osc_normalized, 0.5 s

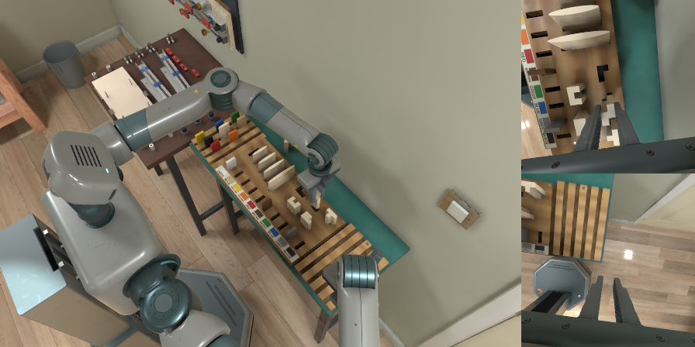R 407 -433 168, 0 0 -100, -1 -100 0, 21. L 605 -115 67, 0 1 -100, 100 -1 0, 25. Base. Camera 144 -550 1200, 28 46 -84, 80 -60 -6

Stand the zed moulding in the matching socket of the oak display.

[0.000, 0.000, 0.000, 0.000, 0.000, 0.000, 0.68, -0.002, 0.001, -0.059, -0.011, 0.005, 0.014, 1.00, 0.000, 0.000, 0.000]
